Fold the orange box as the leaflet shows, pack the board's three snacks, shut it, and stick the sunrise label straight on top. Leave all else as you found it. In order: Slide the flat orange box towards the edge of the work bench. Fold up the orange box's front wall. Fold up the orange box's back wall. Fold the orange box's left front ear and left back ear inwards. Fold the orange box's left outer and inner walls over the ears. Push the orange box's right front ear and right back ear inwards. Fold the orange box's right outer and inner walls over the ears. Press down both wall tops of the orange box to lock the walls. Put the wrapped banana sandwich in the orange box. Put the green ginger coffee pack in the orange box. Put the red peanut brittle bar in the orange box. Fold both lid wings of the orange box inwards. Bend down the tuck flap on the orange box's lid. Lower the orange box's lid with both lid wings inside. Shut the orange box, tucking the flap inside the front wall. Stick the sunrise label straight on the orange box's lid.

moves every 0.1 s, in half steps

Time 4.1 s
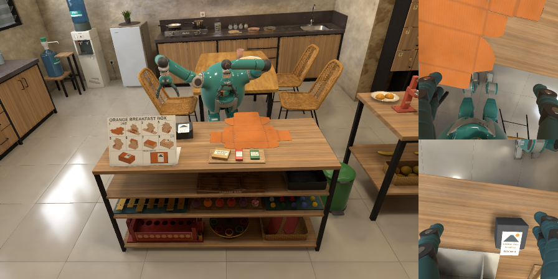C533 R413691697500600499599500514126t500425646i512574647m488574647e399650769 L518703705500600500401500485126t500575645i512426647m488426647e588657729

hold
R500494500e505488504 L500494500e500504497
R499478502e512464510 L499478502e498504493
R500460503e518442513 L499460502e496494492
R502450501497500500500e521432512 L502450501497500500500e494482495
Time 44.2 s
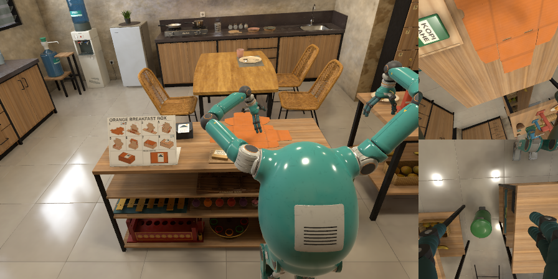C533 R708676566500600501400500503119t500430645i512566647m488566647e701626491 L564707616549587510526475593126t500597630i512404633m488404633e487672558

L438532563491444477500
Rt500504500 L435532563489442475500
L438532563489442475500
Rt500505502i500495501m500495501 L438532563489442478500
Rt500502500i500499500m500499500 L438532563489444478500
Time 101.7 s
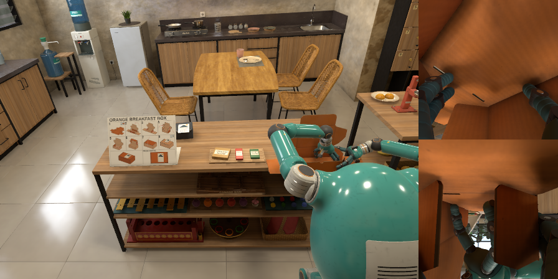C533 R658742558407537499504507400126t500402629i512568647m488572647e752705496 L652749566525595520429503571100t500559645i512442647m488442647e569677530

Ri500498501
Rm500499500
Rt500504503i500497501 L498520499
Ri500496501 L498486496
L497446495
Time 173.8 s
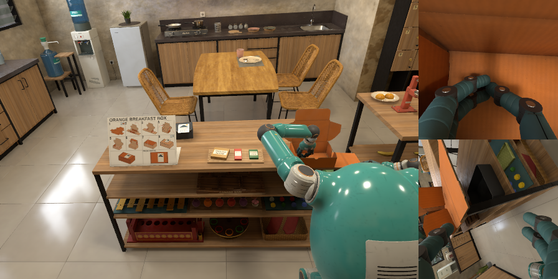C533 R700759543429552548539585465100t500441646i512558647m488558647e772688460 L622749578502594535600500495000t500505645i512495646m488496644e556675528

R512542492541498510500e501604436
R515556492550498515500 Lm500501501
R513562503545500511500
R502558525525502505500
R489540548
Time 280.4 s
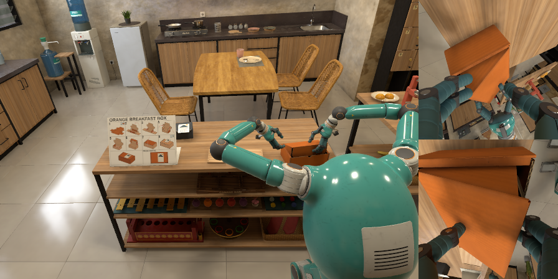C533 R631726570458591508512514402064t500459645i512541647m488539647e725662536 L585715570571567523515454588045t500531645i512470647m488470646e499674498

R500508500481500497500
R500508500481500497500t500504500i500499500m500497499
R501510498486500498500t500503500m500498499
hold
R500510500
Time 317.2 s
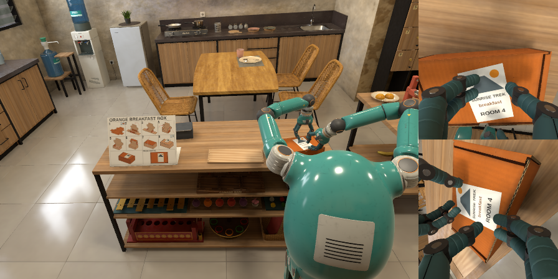C533 R627725573468580552540561431015t500484645i512515646m488516646e710647518 L622727598497600499600503505037t500533648i512479647m488478647e558672564

R498496514482514490500t500495500i500505500m500504500 L424502489501486496500t500490498
R499496517478518489500 L428502490500488497500e426492486
R500496516476516488500t500496500i500505500m500505500 L438506490501488498500e436490483
R498498514481514489500 L461514494
R497502513484512492500 L483520499
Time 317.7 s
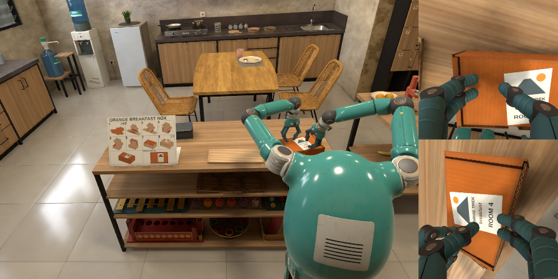C533 R627725577483591539535542416026t500478645i512521646m488521646e699645522 L605728596500600501599500516028t500524646i512478647m488478647e539670561

R500512510489508494500 L497516500
R501516508 L500506500
R499512504
hold
hold
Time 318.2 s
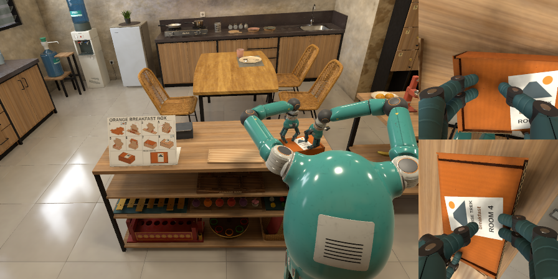C533 R627727579487593535533538413028t500477645i512522646m488522646e696647524 L604730596500600501599500516028t500523646i512478647m488478647e539671561

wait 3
R500498500 Lt500500499
hold
hold
L500502500498498499500
Lt500500501
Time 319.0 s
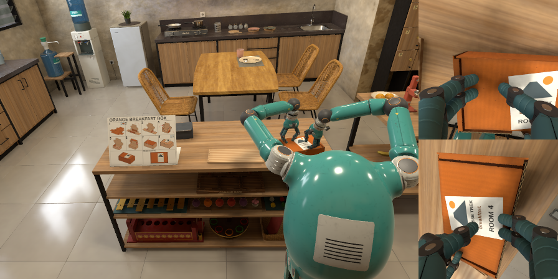C533 R627727579487593535533538413028t500477645i512522646m488522646e696646523 L604730596500600500599500516028t500523645i512478646m488478647e539671561

L501502498500500500500
R501502496
R504502493
R502504494 Li500499501
hold
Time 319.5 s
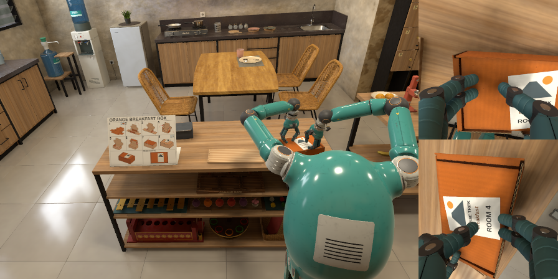C533 R627727578487593536533538413028t500477645i512522646m488522646e697646523 L604730596500600500599500517028t500523646i512478646m488478647e539671561

R500506500
R500506500
hold
R500502500
hold
hold
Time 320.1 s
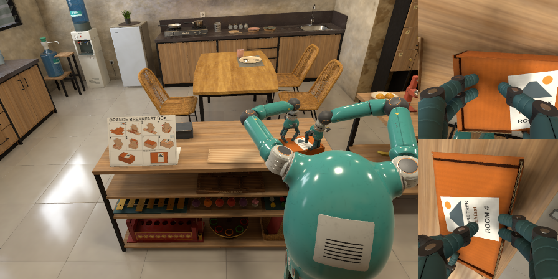C533 R627728578487593535533538413028t500477645i512522646m488522646e697647523 L604730596500600500599500516028t500523646i512478647m488478647e539671561

R499500504
R498500506
R496500507
R496500507
R498500506 Li500498500
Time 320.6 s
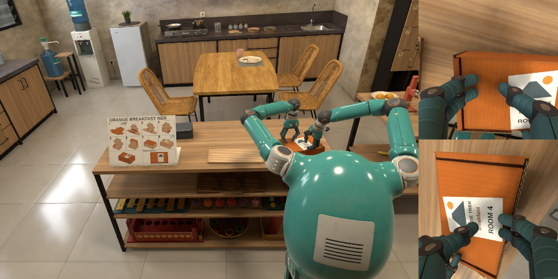C533 R627728579487593535533538413028t500477645i512522646m488522646e696647524 L604730596500600500599500516028t500523646i512478647m488478647e539671561

R498500506
R498500506
R498500506
hold
Lt500501500
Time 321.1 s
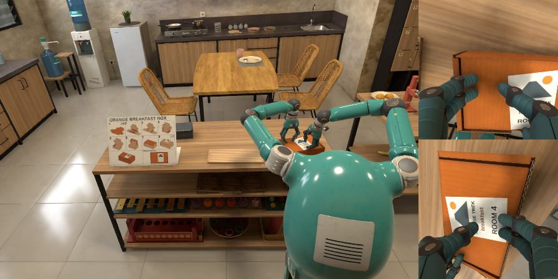C533 R626728581487593535533538413028t500477645i512522646m488522646e695648524 L604730596500600500599500516028t500523646i512478646m488478647e539671561

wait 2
R501500496 Li500499501
R505500491 Lt500501500
R505498488e505490494
R503498490e505490494
R502502494e500494497
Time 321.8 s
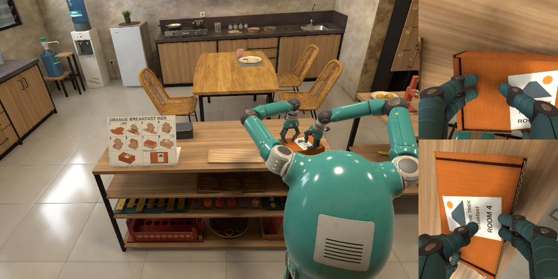C533 R627728578487593535533538413028t500477645i512522646m488522646e696646523 L604730596500600500599500516029t500524646i512478647m488478647e539671561

R501504498 Lt500499500
R501506498
R501506498
hold
hold
hold
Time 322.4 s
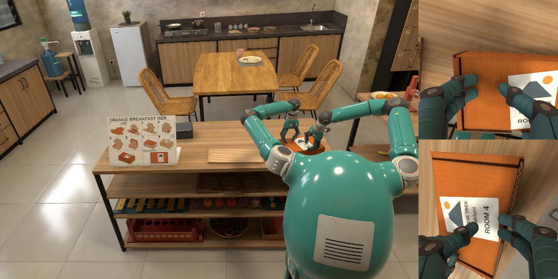C533 R627729578487593535533538413027t500477645i512522646m488521646e696646523 L604730596500600500599500516028t500523645i512478647m488478647e539671561

R499502504m500502501
R498502506
R498502506
R498502506m500502501
R498502509m500502501
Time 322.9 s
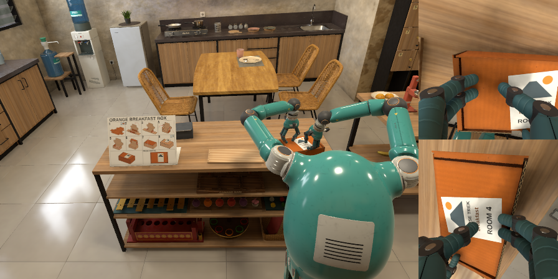C533 R627729579487593535533538413027t500477645i512522646m488522646e696647524 L604730596500600500599500516028t500523645i512478647m488478647e539671561

R496502507m500502501
R498502506
R498502506
Rm500502501
R500502503
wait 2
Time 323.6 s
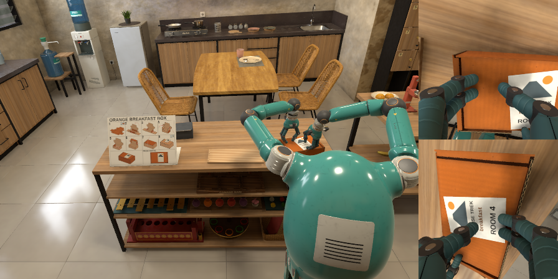C533 R626729580487593535533538413028t500477645i512522646m488522647e695647524 L604730596500600500599500516028t500523645i512478647m488478647e539671561

R504498498 Li500498501
R509496495
R517496496m500501500
R520500498m500499499
R516504500
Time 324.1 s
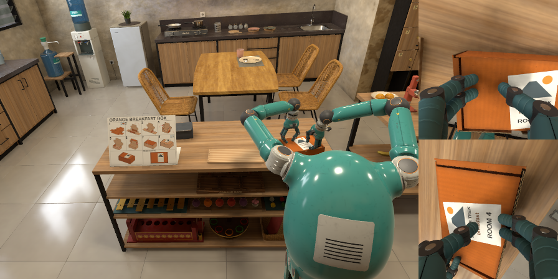C533 R630729579487593535533538413028t500477645i512522646m488523647e698647523 L604730596500600500599500516028t500523645i512478647m488478647e539671561

R508506499 Li500498500
R503508500
R502508501
hold
R500506500m500502501
Ri500501501 Lt500501500
Rm500503501
Rm500504502
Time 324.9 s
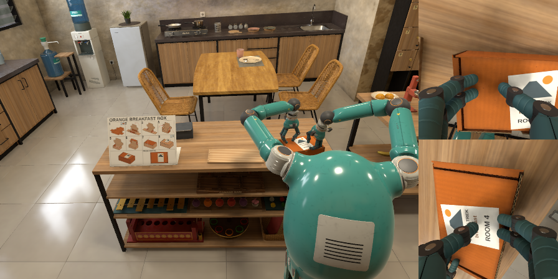C533 R631729579487593535533538413026t500477645i512521646m488520646e699647523 L604730596500600500599500516028t500523645i512478646m488478647e539671561

R499506504 Li500499501
R498506506i500502501m500505502
R498506506i500502501 L500502503
R498506506m500505501
R496508507i500502501
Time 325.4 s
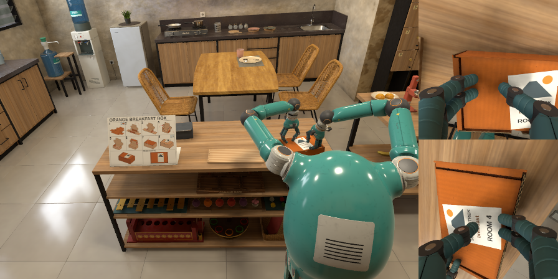C533 R630729580487593535533538413028t500477645i512522647m488523647e698648523 L604730596500600500599500517028t500523645i512478647m488478647e539671561

R496508507
R498508509
R497508510m500502501
Rm500501501
hold
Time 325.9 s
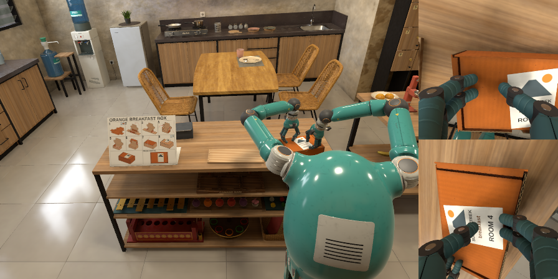C533 R630729581487593535533537413029t500477645i512523647m488524647e697648524 L604730596500600500599500517029t500523645i512477647m488478647e539671561

Ri500499500m500500501
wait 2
R496510505m500500501 Li500501500
R496508507i500499501
R496508507i500499501m500500501
R496508507
R495510509i500498500
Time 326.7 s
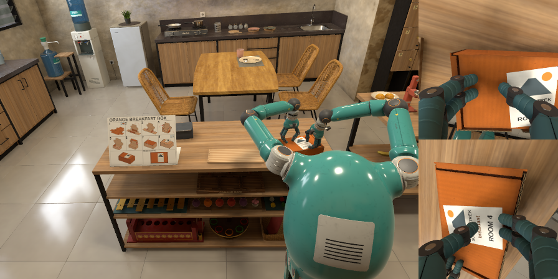C533 R630729582487593535533537413028t500477645i512523647m488523647e697648524 L604730596500600501599500517029t500523645i512477647m488478647e539671561

R497510510
Rm500501500
Li500501500
hold
Ri500501500
hold
L500506500
L500510500
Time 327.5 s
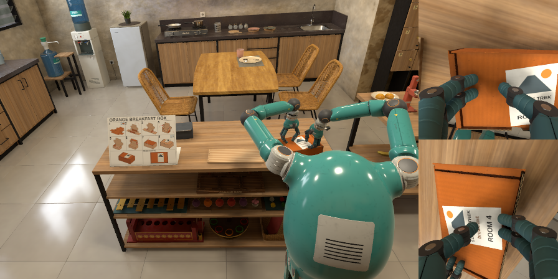C533 R629729583487593535533537413027t500477645i512521646m488522646e697649524 L604730596500600501599500517028t500524645i512478646m488478647e539671561

Rm500501501 L502514501
L502516501
R498506506
R496506507i500501501
R498508509
R497508510 Lt500500501
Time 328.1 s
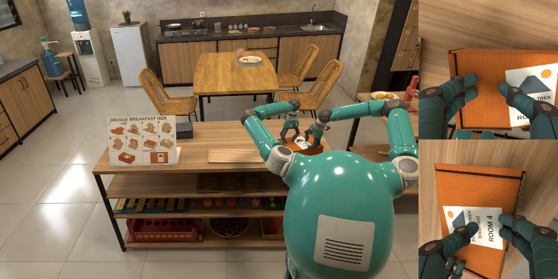C533 R629729583487593535533537413028t500477645i512522647m488523647e696649525 L604730596500600501599500517028t500523645i512477646m488478647e539671561

R497508510
R497508510 Li500502501
R497510510i500499500m500498500
Ri500498500 L499518502
Rm500497500 Lt500501500
Ri500497500m500496500
hold
R497508510
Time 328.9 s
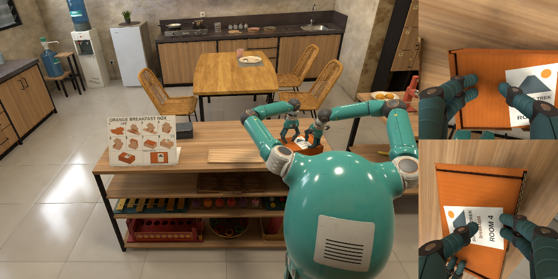C533 R629729583487593534533537413030t500477645i512524647m488524647e696649525 L604730596500600501599500517028t500523645i512478646m488478647e539671561

R497506510i500496499m500495500 Li500502501
R497504510
hold
R497502510i500495499m500494499 Lm500500499
R497500510m500493499
Ri500494499 Li500502501
R496500507m500492499 Lm500500501
Ri500493498m500492498
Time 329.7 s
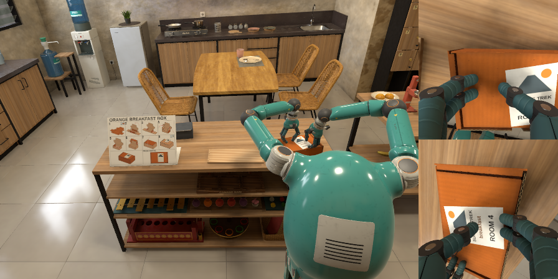C533 R629729584487593535533537413029t500477645i512523647m488525648e696649525 L604730596499600501599500517028t500523645i512478646m488478646e539671561

Ri500496499m500491498
Ri500501500
R495500506i500503501m500490497 Li500502501
R495498506i500503501m500489497
R496496507
R496494507m500488496
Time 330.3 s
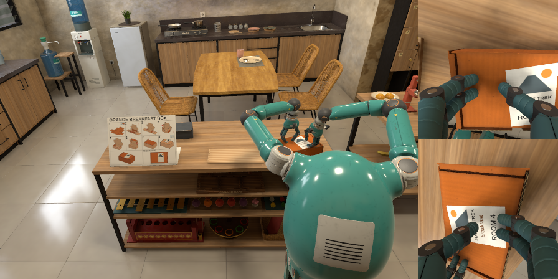C533 R629728584487593535533538413025t500477645i512521647m488517645e696649525 L604730596499600501599500517028t500523645i512478646m488478647e539671561

Ri500501500m500501500
Rm500506501 Lm500499499
Rm500507502
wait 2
Lm500500501
hold
R500502503
hold
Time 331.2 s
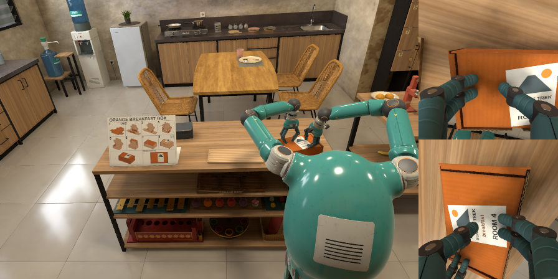C533 R629728584487593536533538413027t500477645i512522647m488521646e696649525 L604730596499600501599500517029t500523645i512478647m488477647e539671561

Lt500499500
hold
Li500501501
R502496507496500499500 L502510501497500497500m500501500
R507486516491502498500 L502496501498500496500
R516486531484504494500 L507486504499500489500
R523494545474506491500 L512484507504498477500
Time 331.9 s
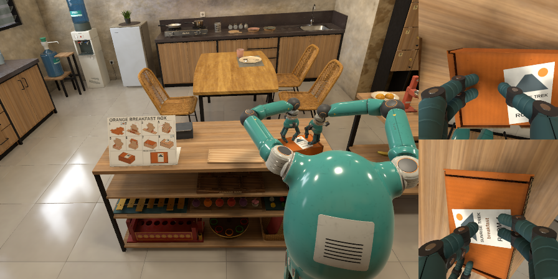C533 R631725588490595529532531411027t500477645i512522647m488521646e694651526 L605729596503600501599497517027t500523645i512479647m488478647e538671560

R524502549469504490500 L511490509505498473500i500500499
R523506545471504491500 L509494508503498474500t500501500i500499499
R521506541475504492500 L511496506504498477500
R517514535479504493500 L513498506505498475500
R513528529485504496500 L514498509506498474500
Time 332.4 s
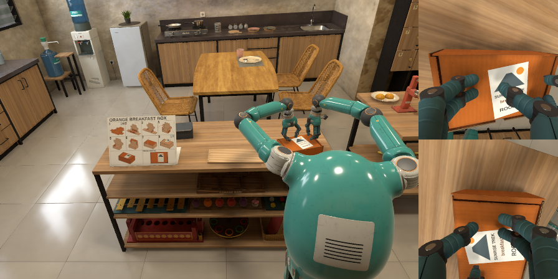C533 R637727599498600504530504405027t500477645i512522647m488521646e676664532 L609727598527596505594473518028t500523646i512478647m488478647e529674557

R509532518491502495500 L509502508504498480500
R506526508 L507508504502498488500
R506522502 L506514499
Rt500497502 L504518501500500497500
L502516504
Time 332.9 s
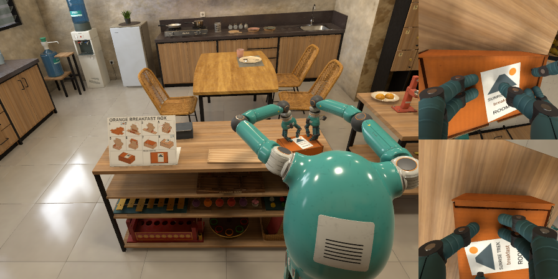C533 R637730601500600501529501404026t500479644i512522646m488521646e669669533 L611728599536593508591463519028t500524646i512478647m488478647e526676556

Rt500497502
Rt500496502 L502508504m500499500
Li500498501m500498500
hold
Rt500495503 Li500497502
L506508505m500497501
Rt500494503 L509508505i500496502
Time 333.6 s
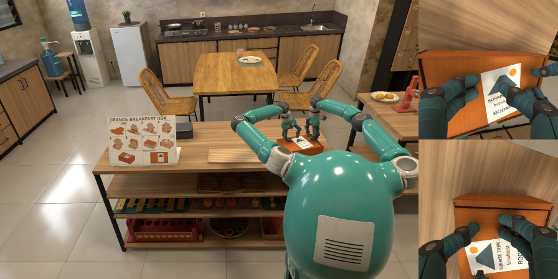C533 R637730601500600501529501404026t500479645i512522646m488521646e670669533 L611729599537593508591462519027t500524646i512480646m488479646e526676556

L509508505
Rt500493503 L509510505i500496502
L511510506
Rt500492503 L511510506i500496502
R506522502 L509510505m500499501
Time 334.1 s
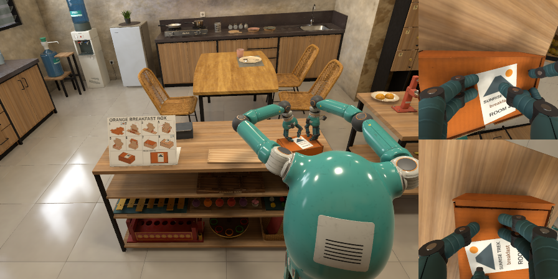C533 R637730601500600502530502404026t500479645i512522647m488521646e670669533 L613728600537593508591462519029t500524646i512478646m488477647e528677557

Rt500491503 L509512505
L511512506
Rt500490503 L511514506
L509514505m500501500
Li500500501
